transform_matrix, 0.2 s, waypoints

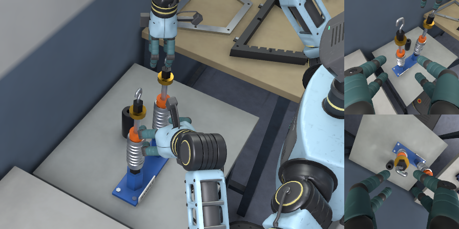R 484 -46 1109, 0 0 -100, -42 91 0, 40, tips 19 -28 131, 19 28 131, -19 28 131, -19 -28 131. L 400 169 1085, 53 -55 -64, -72 -69 0, 54, tips 19 35 131, 19 -35 131, -19 -35 131, -19 35 131. Base. Camera 212 811 1897, 17 -65 -74, -94 -34 8
right matrix: -0.905 -0.424 0.001 0.484 -0.424 0.905 -0.002 -0.046 0.000 -0.003 -1.000 1.109; gripper: 0.040; thumb: 0.019 -0.028 0.131; index: 0.019 0.028 0.131; middle: -0.019 0.028 0.131; ring: -0.019 -0.028 0.131
left matrix: 0.443 -0.721 0.533 0.400 -0.463 -0.693 -0.553 0.169 0.768 -0.002 -0.641 1.085; gripper: 0.054; thumb: 0.019 0.035 0.131; index: 0.019 -0.035 0.131; middle: -0.019 -0.035 0.131; ring: -0.019 0.035 0.131
base: 0.000 0.000 0.000

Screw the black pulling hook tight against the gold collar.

right matrix: -0.902 -0.431 -0.002 0.484 -0.431 0.902 -0.006 -0.046 0.005 -0.005 -1.000 1.142; gripper: 0.041; thumb: 0.019 -0.029 0.131; middle: -0.019 0.027 0.131
left matrix: 0.443 -0.721 0.533 0.400 -0.464 -0.693 -0.552 0.169 0.767 -0.002 -0.641 1.085; ring: -0.019 0.034 0.131
base: 0.000 -0.001 0.001
